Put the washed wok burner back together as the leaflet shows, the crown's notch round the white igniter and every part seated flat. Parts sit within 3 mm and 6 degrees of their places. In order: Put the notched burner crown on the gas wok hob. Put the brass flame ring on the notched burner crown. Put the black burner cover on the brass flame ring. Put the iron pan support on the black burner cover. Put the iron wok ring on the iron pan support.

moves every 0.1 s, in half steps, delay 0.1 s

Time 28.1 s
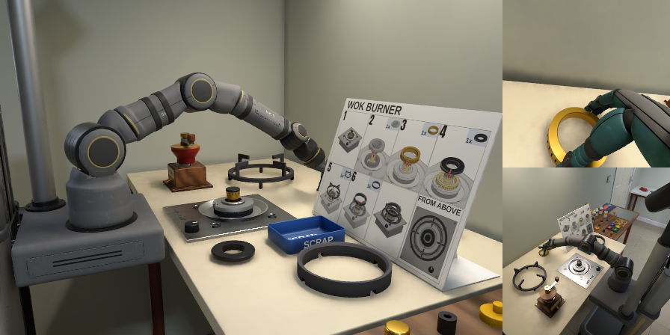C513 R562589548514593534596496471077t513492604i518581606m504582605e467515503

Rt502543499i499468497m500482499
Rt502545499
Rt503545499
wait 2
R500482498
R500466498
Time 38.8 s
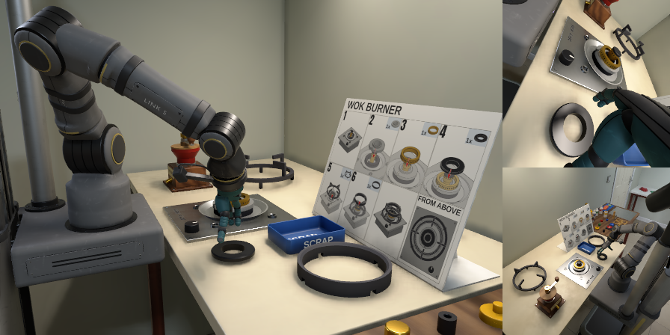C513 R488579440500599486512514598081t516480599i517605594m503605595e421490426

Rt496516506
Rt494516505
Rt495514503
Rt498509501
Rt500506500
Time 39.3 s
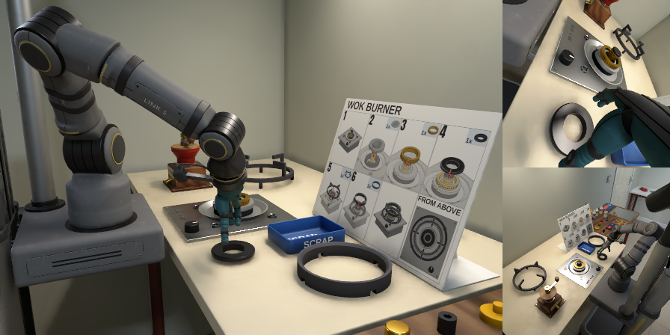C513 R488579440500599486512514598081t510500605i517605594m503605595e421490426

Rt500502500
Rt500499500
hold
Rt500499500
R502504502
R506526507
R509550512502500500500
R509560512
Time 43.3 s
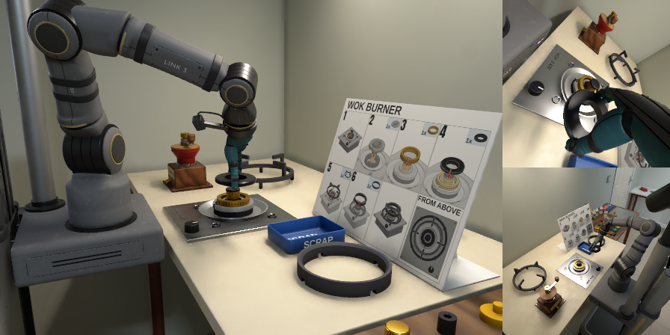C513 R493558465503599486490514598080t515519606i519612589m503612593e426484437

R520532616502468500500
R495532616502468500500
R472526611502470500500
R461526593502474500500
R466528569502482500500
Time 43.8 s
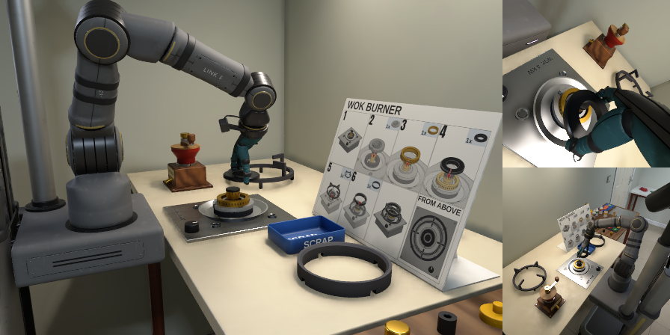C513 R494565491506599487466514593080t514519606i519612589m503612593e439485440

R480522537502490500500
hold
R498500502
hold
hold
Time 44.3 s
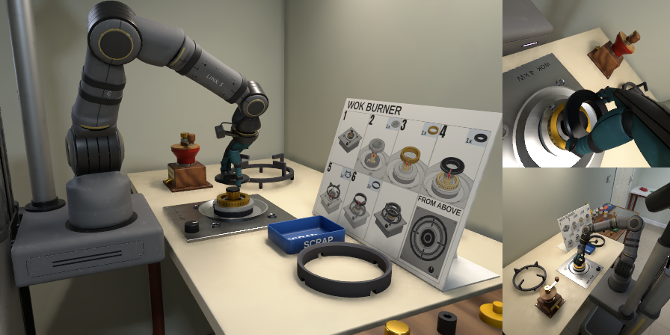C513 R490568498507599488460514591080t515519606i519612589m503612593e441486441

R503516497501500496500
R505534495500500492500
R503546495
R502542498
R500534498
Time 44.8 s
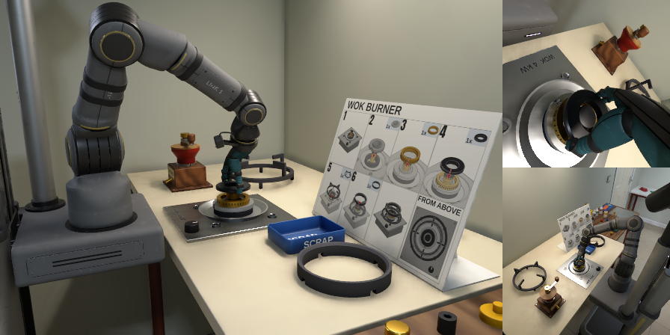C513 R491575497511599488461515591080t515519606i519612589m503612593e443487440

R500524500
R500514500
hold
hold
hold
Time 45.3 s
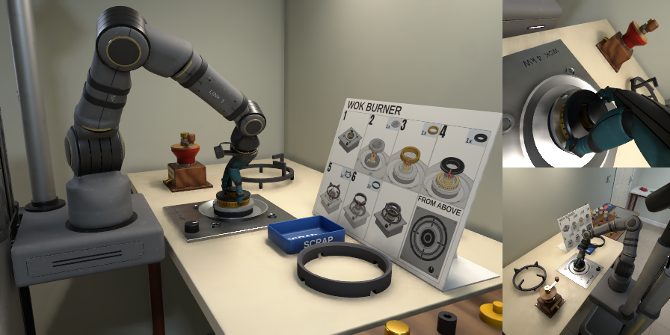C513 R491579497511599488461515591080t515519606i519612589m503612593e445488440

Rt506498501i501505495m500507496
Rt506487500i502504495m500510493
Rt504477499i504506494m501510493
Rt500479498i503507492m501504498
Rt496485498i501504497m501498504
Rt494491498m500497505
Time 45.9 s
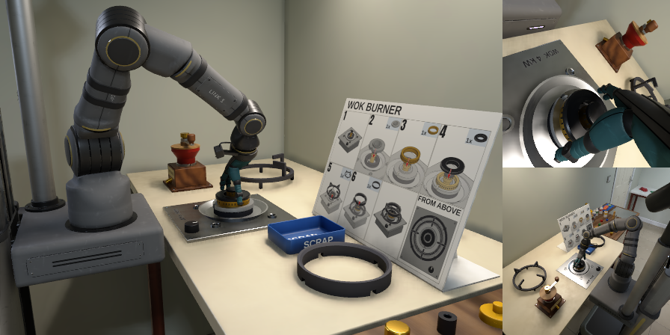C513 R491579497511599488461515591081t519498606i522620581m504622587e445488440

Rt495494498m500497504
Ri500500501m500499503
Rt498497499
Rm500501500
Ri501500499m500502499
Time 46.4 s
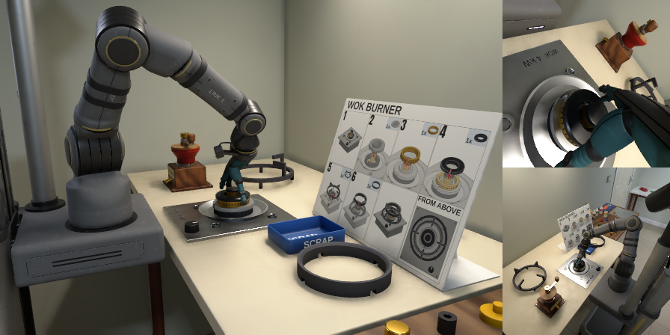C513 R491579497511599488461515591081t513490604i522621581m504619592e445488440

Ri501501498m500503499
Ri501502497
R502496500i500502498m500505497
R502470502m500506496
R504440509502504500500i500501499m500505495
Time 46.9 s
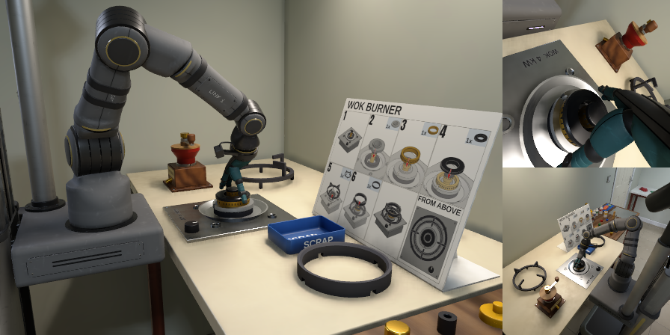C513 R491577497511599488461515591081t513490603i523621581m504627588e445488440

R508426537508512498500i500499501
R513432567514524497500
R518446590518532496500m500503496
R519458602519536494500
R520464608519538494500
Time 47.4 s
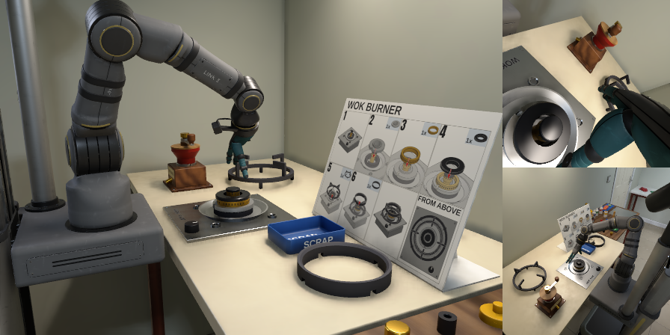C513 R494563512512599495478507597081t513490603i523620582m504628588e441484445

R521466610518540496500
R523466612518542498500
R523466614516544498500
R524466616515544501500
R522466618513542503500
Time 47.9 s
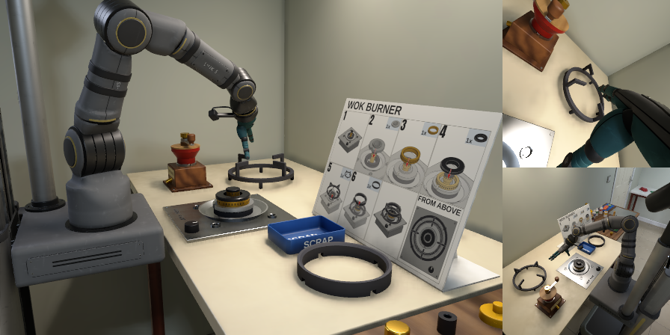C513 R499556538513599503511496599081t513489603i523620582m504628587e442481458

R525472619512542506500
R525480619510544506500
R525494621508544506500
R525506621504544507500
R525522621500544508500
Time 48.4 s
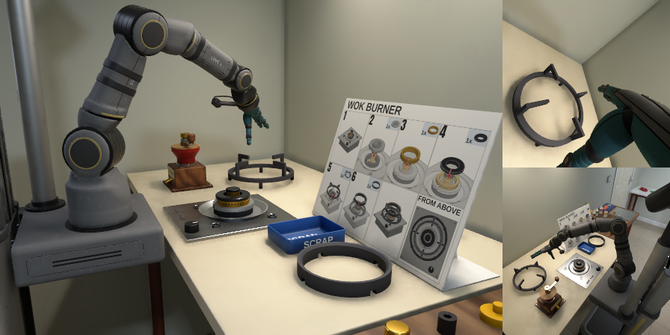C513 R504552565509599506543491590081t513489603i523620582m504628587e447483478

R525534619496544509500
R524546616494542510500
R524554607494540510500
R520562582495530507500
R514564552499520504500
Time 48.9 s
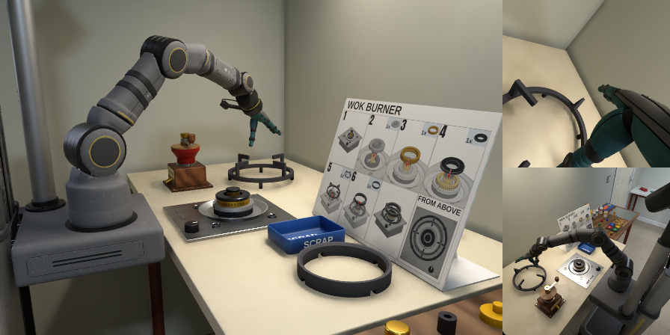C513 R509562590501600500569499573081t513489603i523620582m504628587e452498503

R508546525500510500500
hold
R502506500500502498500
hold
hold
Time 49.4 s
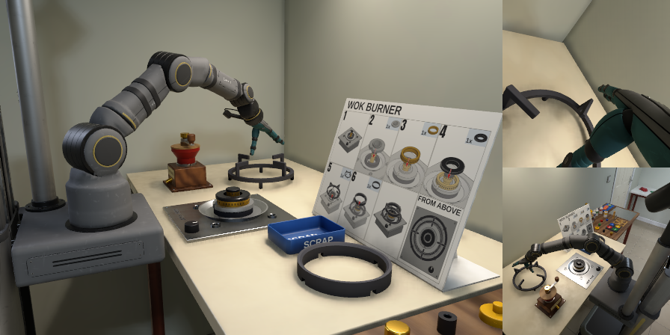C513 R509568593500600500572500569081t513489603i523620582m504628587e452503508

Rt500506501i499495505m500499501
Rt500512502i498490511m500494507
Rt500510501
Rt500505501i499494506m500496504
Rt500499500m500496503
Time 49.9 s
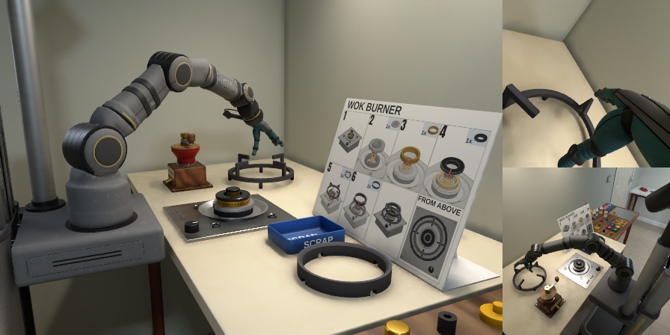C513 R509568593501600500572500569081t513499605i521611592m504623593e452503508

Rt499497500
Rt500498499m500496502
Rt500501499m500495503
Rm500494503
Rt499500500m500493503
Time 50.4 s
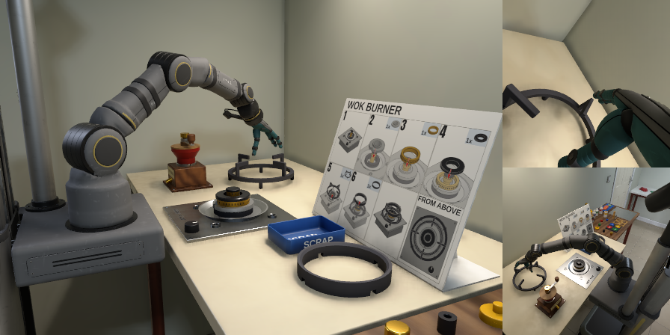C513 R509568593501600500572500569081t512499604i521610593m504615598e452503508

Rt502499500
Rt502498500m500497501
Rt500499500
hold
hold
hold
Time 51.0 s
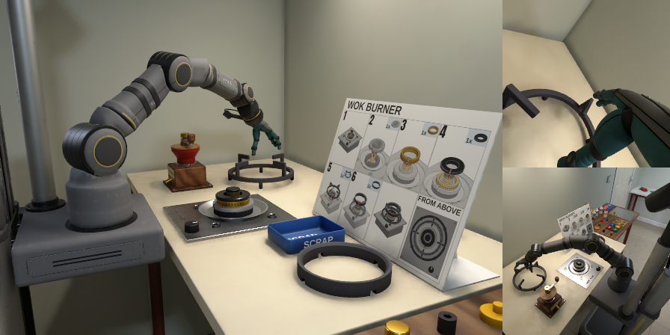C513 R509568593501600500572500569081t512498604i521610593m504609600e452503508

R499498496
hold
hold
R502498498
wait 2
R499516494500498502500
R496534491500496502500
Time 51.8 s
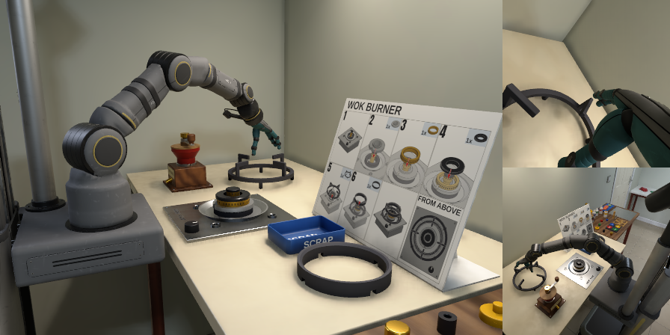C513 R509568593500600500572500569081t512498604i521610593m504609600e452502507

R496544493
R497544497
R500542498
R500550498m500495503
R502556498m501488508
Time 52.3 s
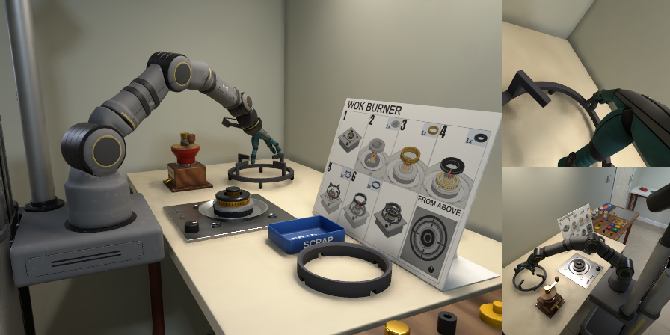C513 R509575592503600503571496570081t512497604i521610593m503619593e452503508

R500558498
R502536502
R498510498i498501499m502494503
Ri496503497
R500502498i495506494
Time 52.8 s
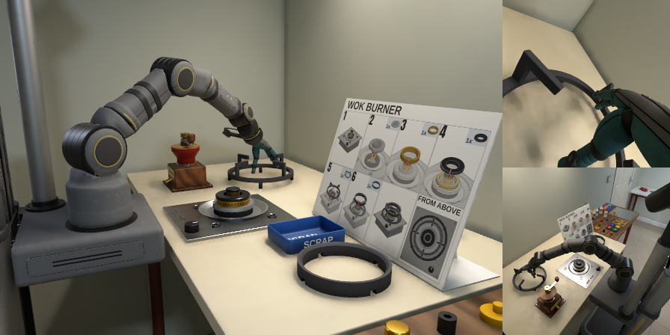C513 R509583592500600501571499570081t512498604i522610592m502604603e453506510

Ri494507493
Ri497505495m502499501
Ri499500500m501500500
R500500498i501498502m501500500
R498500498498498502500t499498499i500499500m501501499
Rt500497499i500501499m501502498
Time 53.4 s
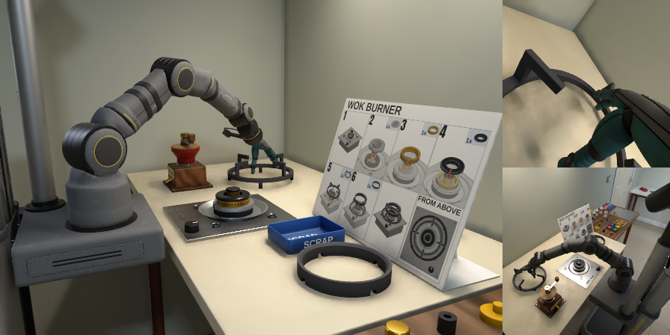C513 R508583592500600500571500571081t512497604i522611591m500604603e453506510

Rt499496499i499503498m501503498
R500498500498500500500t500489496i498506494m502505495
R500498500t501481491i496504494m503508490
Rt501480489i496504492m504508487
Rt501485491i495499496m504507487
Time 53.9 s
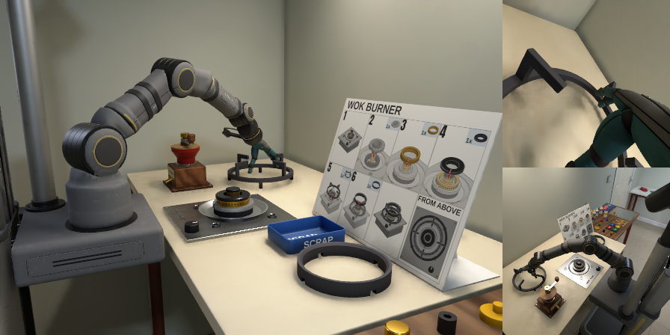C513 R508583592499600499571501571081t513478597i520615586m501611593e453506510

Rt500492494i495497499m504503490
Rt500495496i495496502m504501494
Rt500497497i495497502m505500497
Ri495497503m505500500
Ri495497503m505500501
Ri495497504m505500502
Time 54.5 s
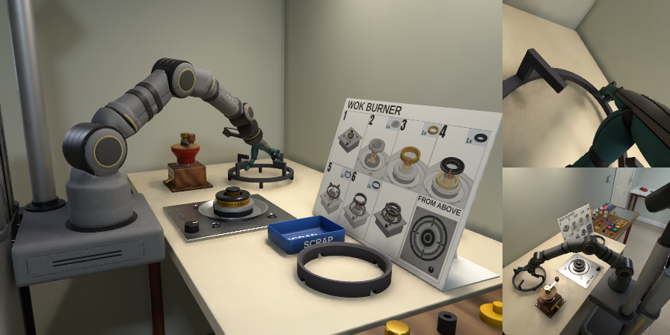C513 R508583592499600499571502571081t513469589i519611587m502611586e454506510

Rm506500502
Ri494496503m506500502
Ri494496503m506500502
Ri494496503m507500502
R499486496500498500500t500499499m507500502
R498460490i493496502
R494434473500490500500i493497502
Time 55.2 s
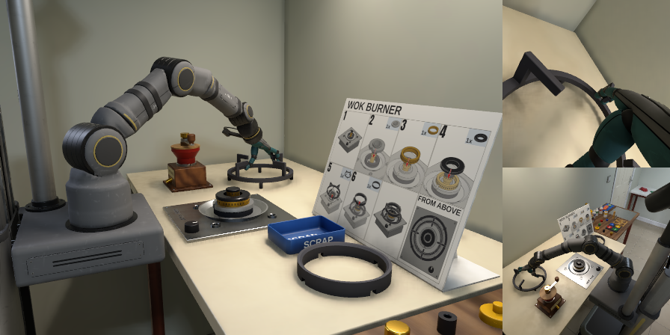C513 R508582592499600499570501571081t513471591i519608591m502610592e453505509

R490414447500480500500
R483414416500468500500t500495496m508502499
R477420399500460500500t500494495i493500499m508502498
R475428389500456500500t500493494i492501498m508503498
R472436385500454500500m508503497
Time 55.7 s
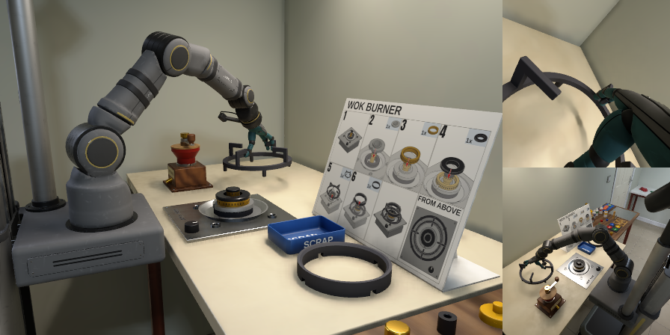C513 R504565574500600500552500586081t512472592i519607592m502609593e453490489

R474446383500454500500t501492493i492503497
R474456383500454502500t499492493m509504497e488472390
R473468381498454502500t499491492i491503496m509504497e485482399
R474478383498454502500t501491492i491503496
R474484383500454502500t500491491m509504496
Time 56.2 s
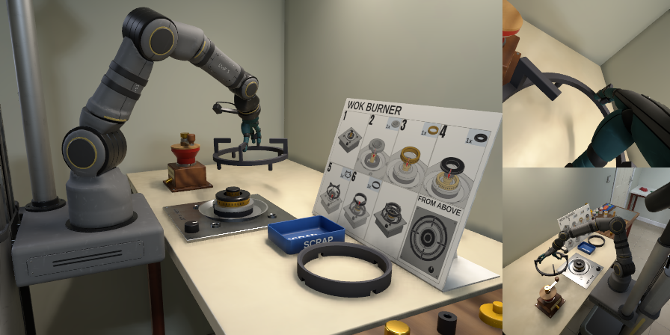C513 R498558548501600499518501598081t511471591i519608591m503610592e449484465

R474488383500454502500t501491491i491504495
R474492383500454502500t502491491
R474494383500454500500t503490491i490504495
R474498383500454502500m510503497
R474500383498454502500t502491491i490504496
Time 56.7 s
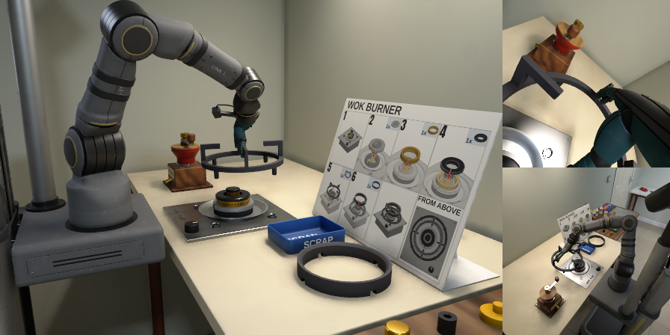C513 R492558522501600500483500598081t513470589i519609590m503611590e444485447

R476506395498458502500
R480516412500466500500m510502498
R487518441500476500500t502491492
R493510469i489502497m510502499
R498498490
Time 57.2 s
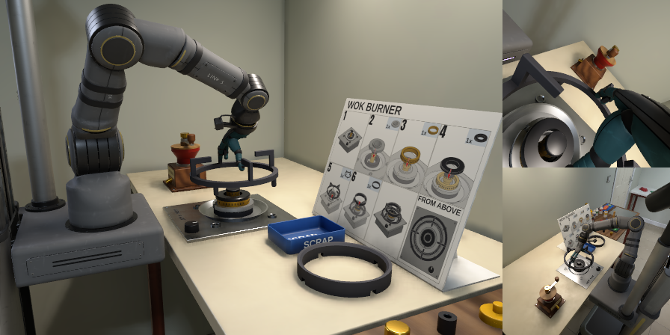C513 R488562505501600500459500591081t514469588i519611589m503611590e442488437

hold
Rt500491492m511501498
hold
R500504500t499491492i488502496
R497526503500502502500
R495546505m511501499
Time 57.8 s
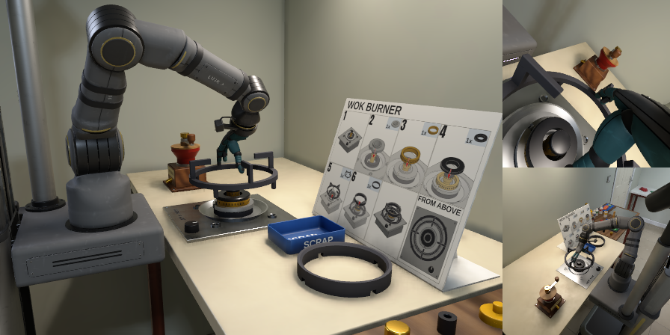C513 R487564505500600500460500592081t513469589i518611590m503611590e443489437

R497558505500502502500t500491491i488501496
R500558502
R500550500t500490491
R500538498m512500499
R500526498i488503496
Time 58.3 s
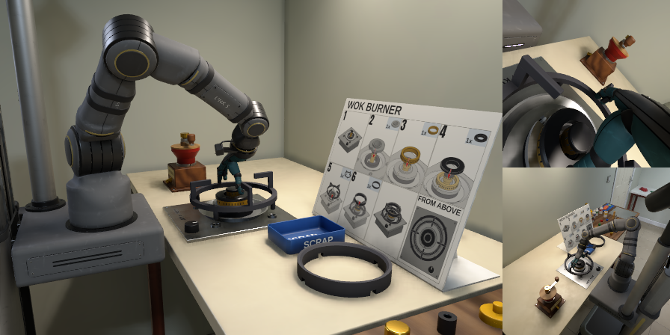C513 R487577505499600501460499592081t513469589i518609590m503612590e450493436

R500516500
R500512500m512499499
R500508500
hold
Rt499497498i487501497
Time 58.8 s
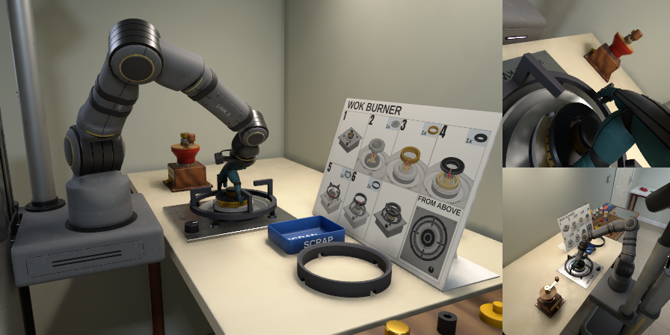C513 R487581505499600500461499592081t514468588i518611588m503612589e452494436

Rt499499500i487500498m512498501
Rt499500500m512497501
Rt498501500
Ri503494507m501494508
hold
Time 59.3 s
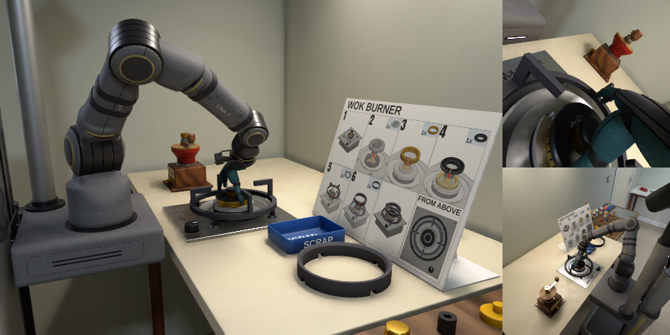C513 R487581505499600501461499592081t511469589i519611589m502612591e452494436

hold
Ri500498502m502498503
Ri501500500m501500502
Ri501499501m501499503
hold
Ri501494504m502494505
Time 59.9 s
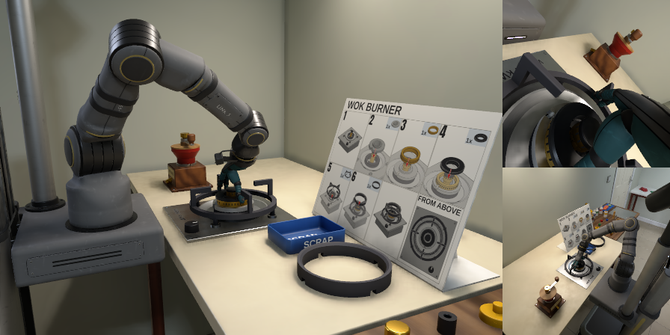C513 R487581505499600501461499592081t511469589i523607595m501609598e452494436

Rm502494505
Rm502494505
hold
R500500498m501496503
Rm501495503
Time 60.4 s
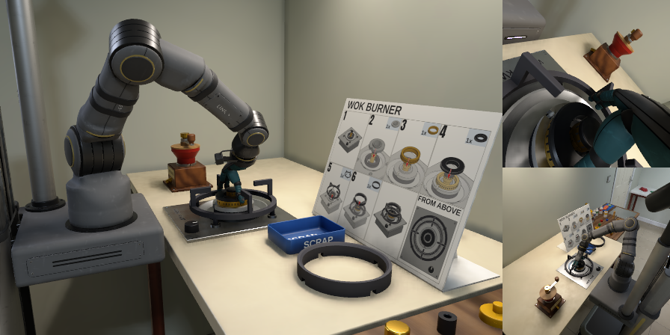C513 R487581505499600500461499592081t511469589i523601598m501604603e452494436

Rm501496503
R498500502
R494496510
R491492516
R490488521
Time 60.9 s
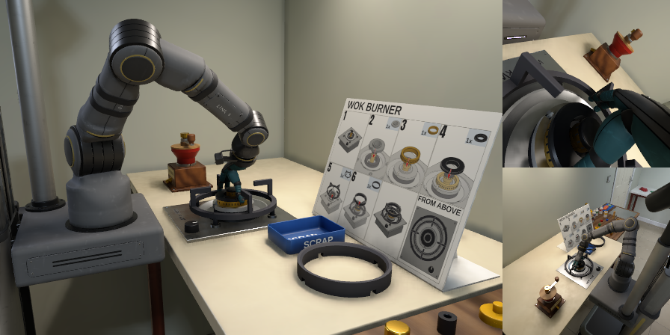C513 R487581506499600500461499592081t511469589i523601599m501599606e452494437

R492486518
R494484512
R497476507
R498460502
R500446500
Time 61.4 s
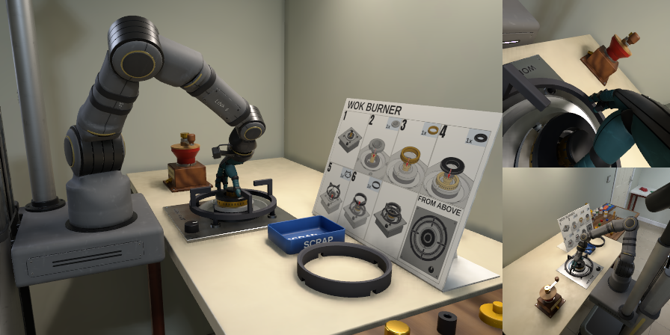C513 R485577509499600500461499592081t511469589i524601599m501599606e450492438

R500438500
R500448500
R500468500
hold
hold
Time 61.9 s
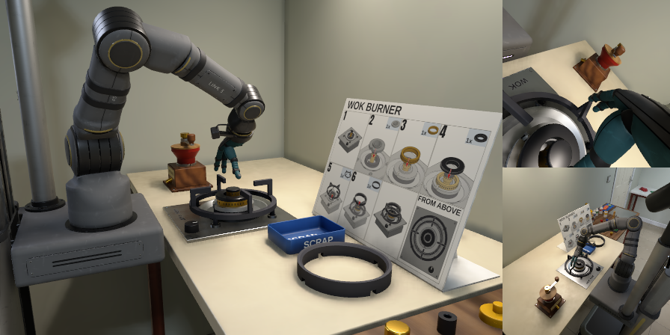C513 R485566509499600500460500592081t511469589i524601599m502599606e445489438

hold
hold
hold
R502502502
hold
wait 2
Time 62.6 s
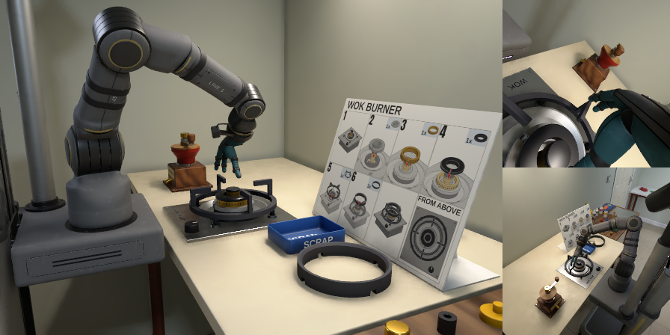C513 R485567509499600500460499592081t511469589i524601599m502599606e445489439

R512480481502508500500t502502503i494488506m501490500
R524464460506518499500t502508507i494482507m501482499
R538464432507530496500t501512509i496481505m501482498
R548480413509536496500t500511508i499488502
R556494403511542495500t500509505i500491500m500491499
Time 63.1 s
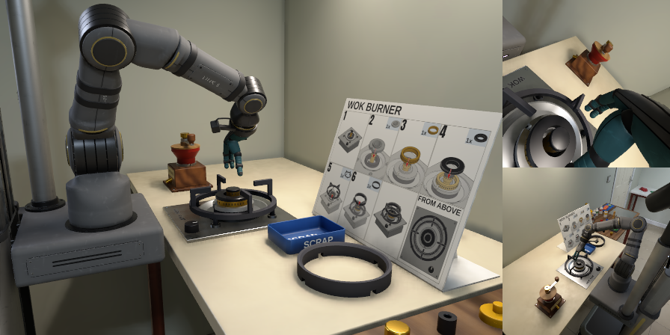C513 R491561499501600504475496597081t513480598i518580605m503579605e438488434

R557500399511544493500t500508504i500490500m500488500
R555502397511544493500t500508504i500488500m500488501
R553506398509544494500i500488500m500488501
R552510396509544496500t500508502i500488500m500490500
R550514394507544496500t500511502i500495500m500494500
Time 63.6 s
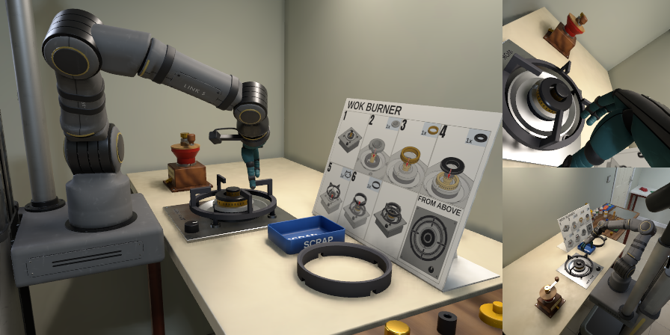C513 R503562476509599512509488599059t513491604i518563605m503562606e429492425

R548516393507544496500t500512501i500495500m500496500
R545520391507544496500t500513500
R543520392510544498500t500511500
R541520390510546498500t500511500
R539518389510546498500t500512500
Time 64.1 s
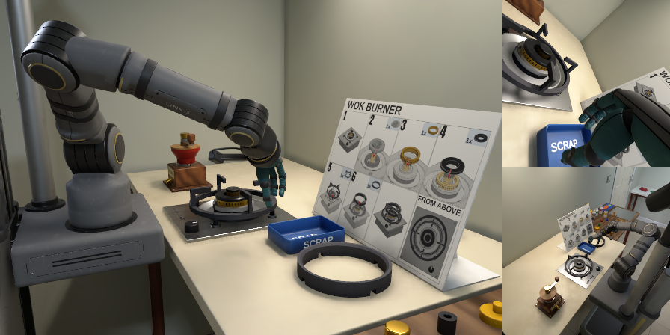C513 R513566452515598515542480589037t513509605i518558605m503558606e425498419

R536516387510544498500t500501500i500499500
R534514386510544500500t501509499i500494499m500497499
R533514384510544500500t500503500i500501500m500500499
R531516384510544498500t500506500i500502500m500501500
R528520389512542497500
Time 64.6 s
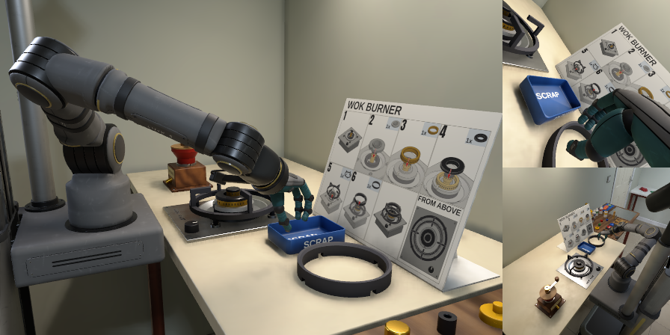C513 R521570426521596517569473567027t513518605i518558605m503558605e424504413

R523534411510534498500
R515546439506524499500
R509538469
hold
hold
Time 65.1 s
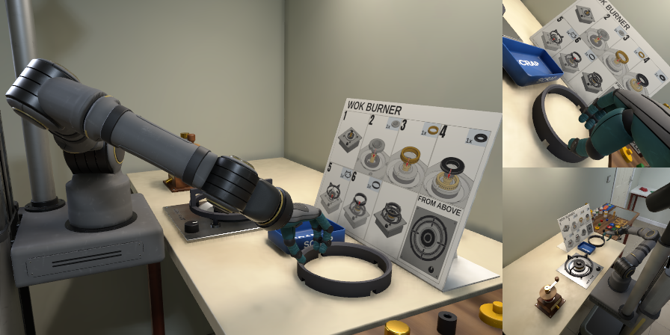C513 R524577412526595518579469553026t513520605i518559605m503559605e424511409

hold
R500500502
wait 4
R501518506
R502536510
R502546510
R502544508
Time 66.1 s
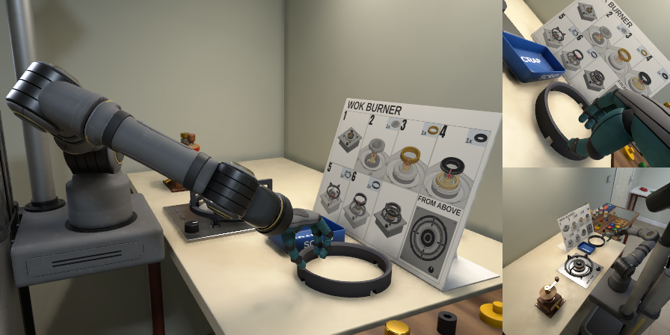C513 R524581413526595517579469553026t513520605i518559605m503559605e425513408

R501538504
R500532502
R500520500
hold
hold
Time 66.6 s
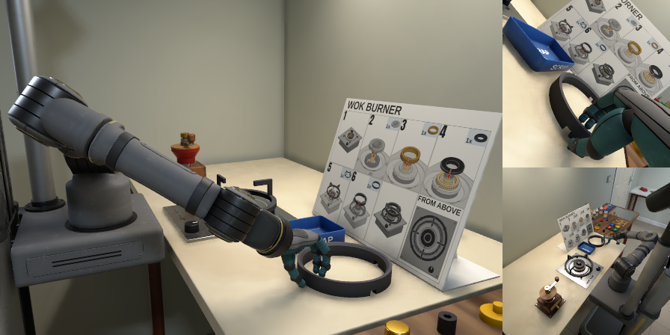C513 R524588413526595517579469553025t513521605i518559605m503559605e426517407

Rt500499500
hold
Rt500502500i500497500m500497500
Rt500504500i500495500m500495500
Ri500495500m500495500
R502500502t500504500i500495500m500495500
Rt500504500i500495500m500495500
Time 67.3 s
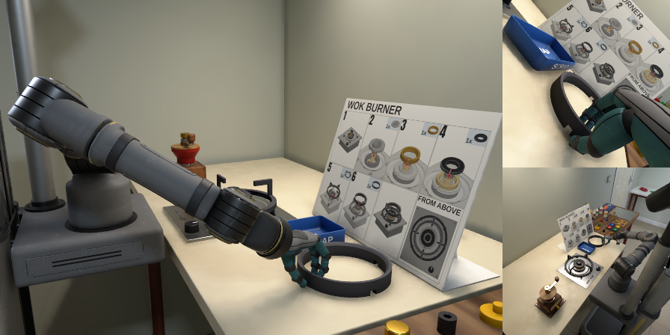C513 R524588413526595517579469553016t513525604i518553605m503553605e426517407

Rt500504500i500495500m500495500
Rt500504500i500495500m500495500
Rt499504500i500495500m500494500
Rt499501500i500494500m500494500
Rt500507498i499495498m500497498
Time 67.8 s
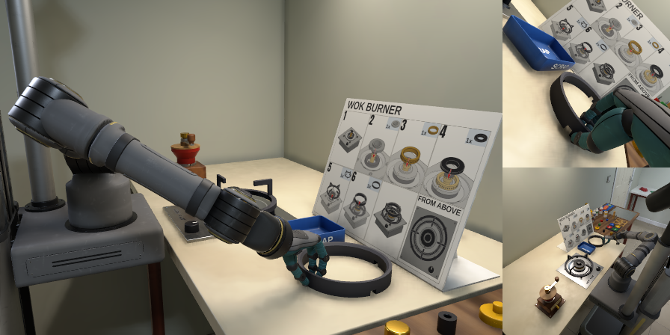C513 R524588414526595517579469553006t513529605i518547606m503547607e426517407

Rt503522491i499486493m500493495
Rt505534481i498478487m501489492
Rt505535479i498476486m501487493
Rt505535479i497475486m501486493
hold
Rt505533480m501486492
Ri498475485
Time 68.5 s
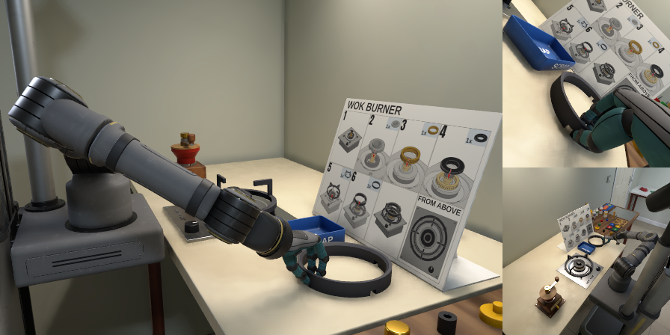C513 R524588413525595517579469553002t513532604i518546605m503546606e426517407

hold
hold
R503482503495500507500
R505464505491500514500
R508446506484500522500
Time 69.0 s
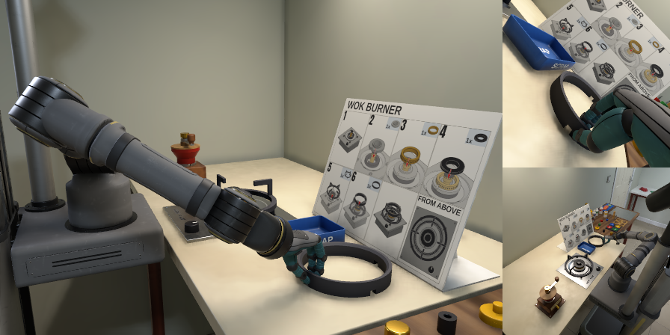C513 R524587413523596516580472554002t513532604i518546605m507546605e427513409

R508440506483500526500
R510438506481500527500
R510436506481500527500
R512438508481500527500m498485491
R512440510481500527500
